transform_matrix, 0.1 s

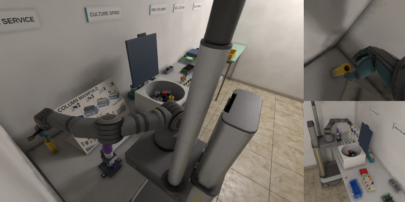R 577 345 890, 0 1 -100, 100 6 0, 48, tips 13 9 105, 18 70 106, 4 69 105. Base. Camera -121 438 1517, 44 -67 -60, -81 -59 5
matrix: -0.059 0.998 0.000 0.577 0.998 0.059 0.008 0.345 0.008 0.001 -1.000 0.890; gripper: 0.048; thumb: 0.013 0.009 0.105; index: 0.018 0.070 0.106; middle: 0.004 0.069 0.105
base: 0.000 0.000 0.000

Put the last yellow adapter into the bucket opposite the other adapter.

matrix: -0.060 0.998 0.000 0.578 0.998 0.060 0.007 0.345 0.007 0.000 -1.000 0.864; gripper: 0.040; thumb: 0.013 0.018 0.104; index: 0.018 0.066 0.105; middle: 0.004 0.066 0.104
